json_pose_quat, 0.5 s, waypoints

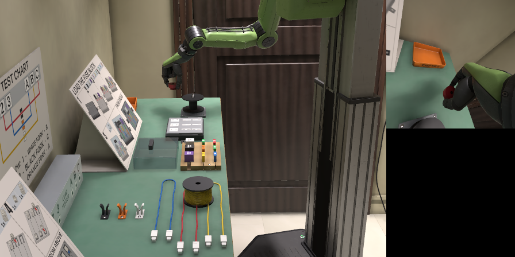R 415 -386 905, -1 0 -100, 64 -77 -1, 18, tips 15 23 125, 15 69 125, 7 44 66, -10 42 58. Base. Camera 792 1608 1527, -21 -91 -37, -97 23 -2
{"arm": {"position": [0.415, -0.386, 0.905], "rotation": [0.002, -0.940, -0.341, 0.004], "gripper": 0.018, "thumb": [0.015, 0.023, 0.125], "index": [0.015, 0.069, 0.125], "middle": [0.007, 0.044, 0.066], "ring": [-0.010, 0.042, 0.058]}, "base": [0.000, 0.000, 0.000]}

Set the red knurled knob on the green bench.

{"arm": {"position": [0.439, -0.416, 0.832], "rotation": [-0.001, -0.924, -0.381, 0.002], "gripper": 0.003, "thumb": [0.016, 0.037, 0.122], "index": [0.017, 0.056, 0.122], "middle": [0.007, 0.045, 0.063], "ring": [-0.010, 0.043, 0.056]}}
